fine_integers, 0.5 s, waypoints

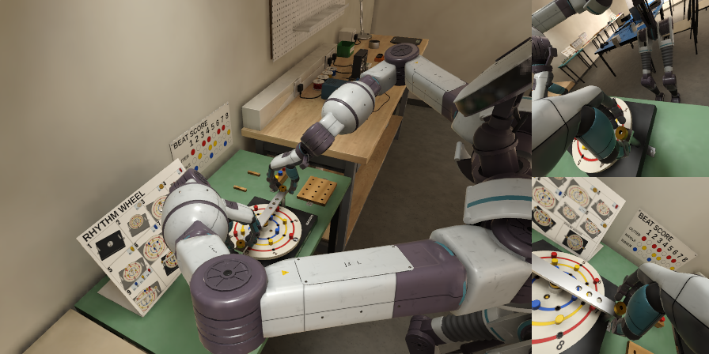R 674 -155 134, -1 -3 -100, 100 -3 -1, 37, tips 21 29 153, 34 86 154, 9 87 154. L 680 145 135, 1 1 -100, 69 72 2, 37, tips 21 -30 153, 34 -86 154, 9 -87 154. Base. Camera 246 748 923, 39 -70 -60, -89 -46 -4
67403,-15455,13402,22469,21804,-470,3677,2120,2931,15337,3405,8638,15446,897,8658,15421,67987,14466,13530,11694,29115,246,3658,2142,-2951,15298,3358,-8643,15417,905,-8656,15441,0,0,0

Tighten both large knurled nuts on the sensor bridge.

67504,-15792,13385,12880,28654,-284,3693,2121,2894,15328,3400,8691,15443,898,8649,15422,67990,14520,13642,263,31301,6,3639,2151,-2887,15298,3356,-8637,15419,871,-8709,15437,-45,-25,-1
